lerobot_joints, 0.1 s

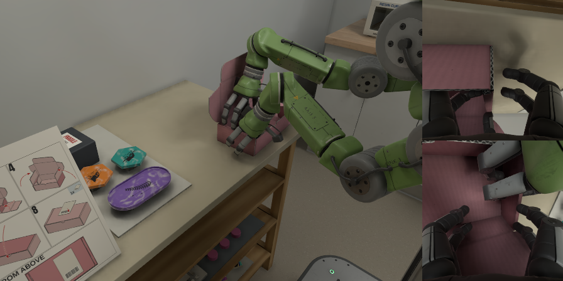R joints -21 1 61 45 58 -119 -28, 527 57 63, 4 34 -94, -7 94 34, 80, tips 18 -47 146, 18 48 146, -18 46 146, -18 -47 146. L joints -20 -35 61 82 20 -102 -36, 479 110 21, 44 6 -90, -7 100 3, 30, tips 18 22 130, 18 -23 130, -18 -23 131, -18 22 130. Torso joints 693. Base. Camera -2 785 603, 54 -62 -57, -75 -67 1
{"right_j1.pos": -20.8, "right_j2.pos": 0.7, "right_j3.pos": 61.2, "right_j4.pos": 44.9, "right_j5.pos": 58.5, "right_j6.pos": -119.2, "right_j7.pos": -28.4, "right_grip.pos": 63, "right_thumb_x.pos": 18.1, "right_thumb_y.pos": -47.4, "right_thumb_z.pos": 146.5, "right_index_x.pos": 18.4, "right_index_y.pos": 48.4, "right_index_z.pos": 145.6, "right_middle_x.pos": -18.4, "right_middle_y.pos": 45.7, "right_middle_z.pos": 146.0, "right_ring_x.pos": -18.4, "right_ring_y.pos": -47.4, "right_ring_z.pos": 146.3, "left_j1.pos": -19.8, "left_j2.pos": -35.2, "left_j3.pos": 60.8, "left_j4.pos": 82.3, "left_j5.pos": 19.8, "left_j6.pos": -102.1, "left_j7.pos": -36.2, "left_grip.pos": 23, "left_thumb_x.pos": 18.4, "left_thumb_y.pos": 22.3, "left_thumb_z.pos": 130.3, "left_index_x.pos": 18.4, "left_index_y.pos": -23.3, "left_index_z.pos": 130.1, "left_middle_x.pos": -18.4, "left_middle_y.pos": -22.9, "left_middle_z.pos": 130.7, "left_ring_x.pos": -18.4, "left_ring_y.pos": 22.1, "left_ring_z.pos": 130.3, "t1.pos": 692.8, "forward.pos": 0.0, "left.pos": 0.0, "turn_left.pos": 0.0}

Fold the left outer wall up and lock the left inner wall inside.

{"right_j1.pos": -22.0, "right_j2.pos": 1.5, "right_j3.pos": 59.0, "right_j4.pos": 43.9, "right_j5.pos": 54.0, "right_j6.pos": -119.1, "right_j7.pos": -28.4, "right_grip.pos": 52, "right_thumb_x.pos": 18.1, "right_thumb_y.pos": -47.4, "right_thumb_z.pos": 146.5, "right_index_x.pos": 18.4, "right_index_y.pos": 8.4, "right_index_z.pos": 139.2, "right_middle_x.pos": -18.4, "right_middle_y.pos": 20.6, "right_middle_z.pos": 143.5, "right_ring_x.pos": -18.4, "right_ring_y.pos": -46.6, "right_ring_z.pos": 146.4, "left_j1.pos": -19.7, "left_j2.pos": -34.8, "left_j3.pos": 60.9, "left_j4.pos": 81.9, "left_j5.pos": 19.9, "left_j6.pos": -102.4, "left_j7.pos": -36.1, "left_grip.pos": 23, "left_thumb_x.pos": 18.4, "left_thumb_y.pos": 22.2, "left_thumb_z.pos": 130.4, "left_index_x.pos": 18.4, "left_index_y.pos": -23.1, "left_index_z.pos": 130.6, "left_middle_x.pos": -18.4, "left_middle_y.pos": -23.3, "left_middle_z.pos": 130.9, "left_ring_x.pos": -18.4, "left_ring_y.pos": 22.3, "left_ring_z.pos": 130.3, "t1.pos": 691.5, "forward.pos": 0.2, "left.pos": 0.0, "turn_left.pos": 0.0}
